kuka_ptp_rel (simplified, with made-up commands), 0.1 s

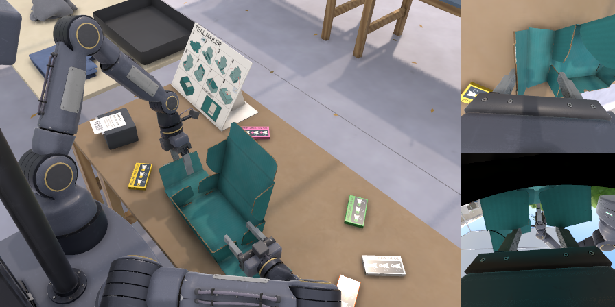R joints 45 69 18 99 45 63 21, 409 -110 85, 8 100 -4, -100 8 1, 67. L joints 11 39 1 107 -2 35 -14, 436 194 95, -2 -34 -94, -8 -94 34, 78. Torso joints 573. Base. Camera -48 -623 1098, 45 54 -71, 77 -64 0

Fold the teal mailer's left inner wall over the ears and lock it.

R: GRIP(68.3)
L: PTP_REL {A1 -3.45, A2 -1.32, A3 0.02, A4 0.53, A5 0.15, A6 0.81, A7 3.35}
L: GRIP(77.7)
